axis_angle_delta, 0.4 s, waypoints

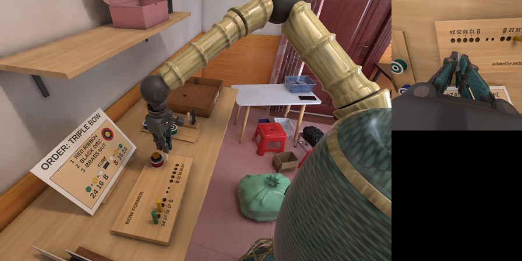R 603 175 145, 0 0 -100, -31 95 0, 8. Base. Camera 125 431 646, 59 -51 -63, -66 -75 -2

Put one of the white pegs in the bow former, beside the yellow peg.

position: -10.4 8.4 -1.3; rotation: -0.03 0.03 -1.00 4.0; gripper: 0.0
base: 0.0 0.0 0.0
